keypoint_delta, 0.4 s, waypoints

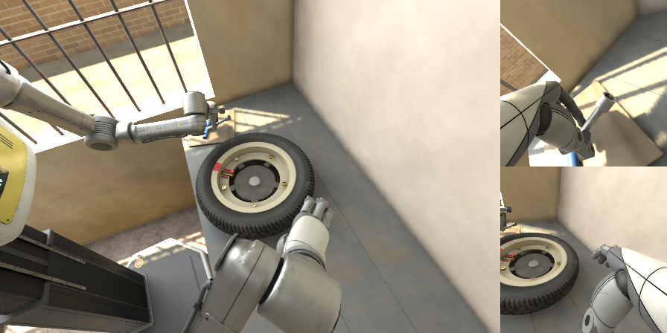R 15 512 182, -27 94 20, 59 0 80, 104, tips 6 -39 115, 25 143 112, 7 143 112, -11 144 108. L -236 721 766, 0 100 0, -1 0 -100, 0, tips 18 -40 122, 19 -62 123, 7 -49 67, -11 -47 60. Base. Camera 768, -10 80 59, 99 12 0

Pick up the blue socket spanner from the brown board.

R500500500t500500500i500500500m500500500r500500500 L501494499499499501499499501t502483493i503515492m500500500r500500500 B500500500
